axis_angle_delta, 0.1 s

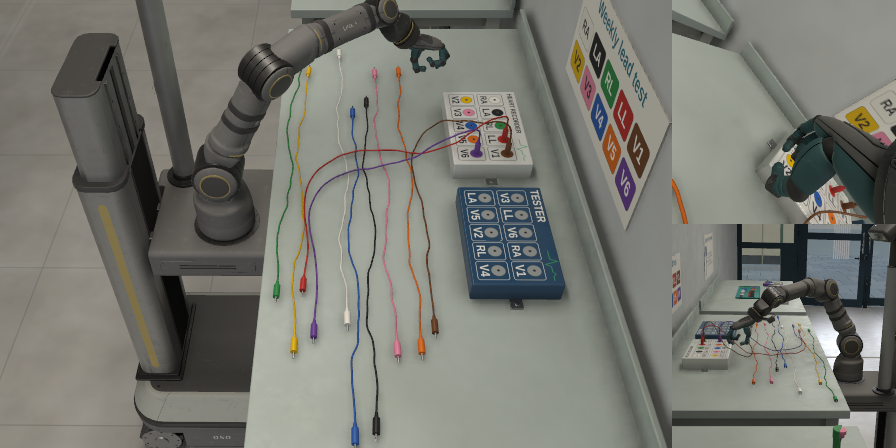R 530 275 947, 14 0 -99, 97 20 14, 10, tips 14 23 90, 15 56 92, 6 36 62. Base. Camera 333 -1155 1917, -1 69 -72, 100 1 -1

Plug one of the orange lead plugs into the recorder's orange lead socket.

position: -3.5 4.2 -0.3; rotation: 0.90 0.32 -0.31 17.7; gripper: 1.0; thumb: 0.0 0.0 0.0; index: 0.0 0.0 0.0; middle: 0.0 0.0 0.0
base: 0.0 0.0 0.0
